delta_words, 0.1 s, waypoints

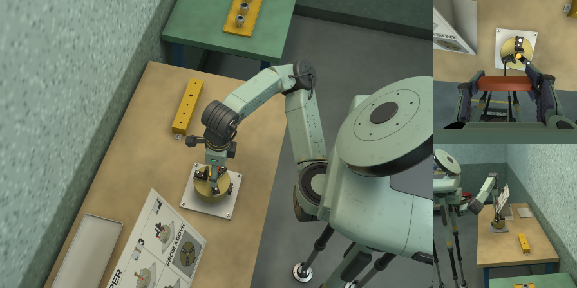R 16 1127 633, -2 100 0, 18 0 98, 78. Base. Camera 1351, 1 84 54, 100 -1 0

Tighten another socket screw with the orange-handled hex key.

R up 1 ccw 39 close 10 B500500500
